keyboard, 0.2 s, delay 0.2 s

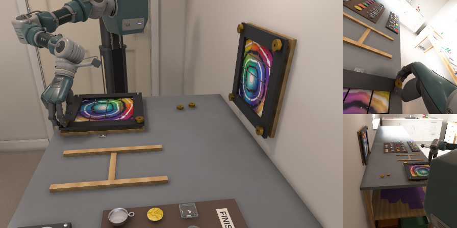R -330 405 734, 2 100 -2, -23 -1 -97, 19, tips 15 33 124, 24 66 125, 6 68 125, -10 43 56, -22 42 51. Base. Camera 452, 1 46 89, 100 -2 0

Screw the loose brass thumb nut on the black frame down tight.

> z2 thumb -5 -14 4 index 1 8 2 middle 0 7 2
